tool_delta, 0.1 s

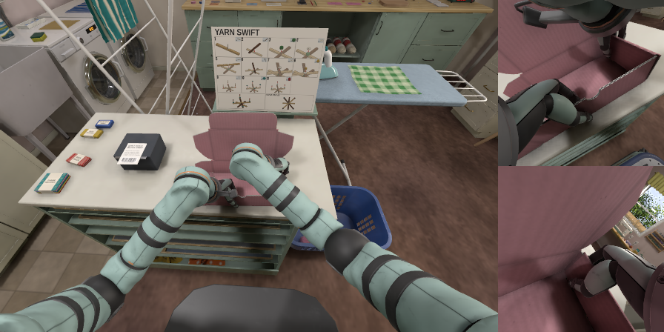R 89 531 383, 9 99 12, 89 -13 43, 3, tips 15 28 103, 18 47 106, 3 40 105. L -42 540 294, 39 90 -21, -4 -21 -98, 0, tips 12 -29 105, 16 -39 102, 4 -40 100. Base. Camera 552, 0 78 62, 100 1 0

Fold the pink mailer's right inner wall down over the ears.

R500495506499501499497t501521491i498474485m501488491 L498499510498501499500t503477491i500505498m500499503 B500500500
